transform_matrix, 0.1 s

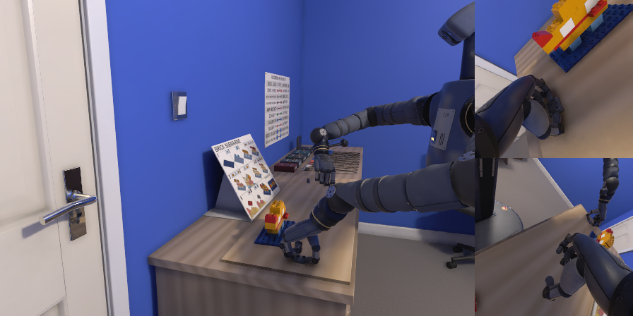R 420 -231 79, 1 0 -100, -23 97 0, 33, tips 16 14 109, 15 80 111, 6 44 74, -10 40 66, -21 39 60. L 513 240 6, 0 0 -100, -96 26 0, 17, tips 17 -23 108, 18 -65 108, 6 -45 63, -10 -43 56, -22 -42 51. Base. Camera 496 1068 440, 21 -96 -18, -98 -21 -1
right matrix: -0.974 -0.225 0.013 0.420 -0.225 0.974 0.001 -0.231 -0.013 -0.001 -1.000 0.079; gripper: 0.033; thumb: 0.016 0.014 0.109; index: 0.015 0.080 0.111; middle: 0.006 0.044 0.074; ring: -0.010 0.040 0.066; little: -0.021 0.039 0.060
left matrix: -0.264 -0.965 -0.002 0.513 -0.965 0.263 0.004 0.240 -0.003 0.003 -1.000 0.006; gripper: 0.017; thumb: 0.017 -0.023 0.108; index: 0.018 -0.065 0.108; middle: 0.006 -0.045 0.063; ring: -0.010 -0.043 0.056; little: -0.022 -0.042 0.051
base: 0.000 0.000 0.000

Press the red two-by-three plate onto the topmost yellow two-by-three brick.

right matrix: -0.861 -0.508 0.004 0.400 -0.508 0.861 -0.005 -0.270 0.000 -0.006 -1.000 0.071; gripper: 0.034; thumb: 0.015 0.014 0.109; index: 0.015 0.081 0.111; middle: 0.007 0.044 0.074; little: -0.021 0.039 0.059
left matrix: -0.264 -0.965 0.000 0.515 -0.965 0.264 0.003 0.239 -0.003 0.000 -1.000 0.004; gripper: 0.001; thumb: 0.017 -0.031 0.104; index: 0.020 -0.053 0.103; middle: 0.006 -0.044 0.063; little: -0.021 -0.041 0.052
